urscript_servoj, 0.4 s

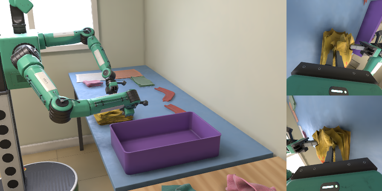R joints 34 58 -38 86 112 -79 8, 564 -346 61, -4 75 -66, 2 -66 -75, 7. L joints 95 2 -127 86 145 -9 38, 556 -201 64, 2 -74 -67, 3 -67 74, 9. Torso joints 637. Base. Camera 166 -1900 740, 30 89 -34, 95 -32 -2
servoj([0.5905, 1.0112, -0.6656, 1.5048, 1.9481, -1.3822, 0.1383]) # right
rq_move(238) # right
servoj([1.6576, 0.0343, -2.2132, 1.4938, 2.5385, -0.1628, 0.6686]) # left
rq_move(234) # left
set_torso([0.637])
set_base([0.000, 0.000, 0.0000])

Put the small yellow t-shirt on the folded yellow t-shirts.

servoj([0.5908, 1.0179, -0.6664, 1.5053, 1.9360, -1.3770, 0.1403]) # right
rq_move(194) # right
servoj([1.6674, 0.0327, -2.2238, 1.4948, 2.5393, -0.1689, 0.6751]) # left
rq_move(195) # left
set_base([0.000, 0.000, -0.0001])
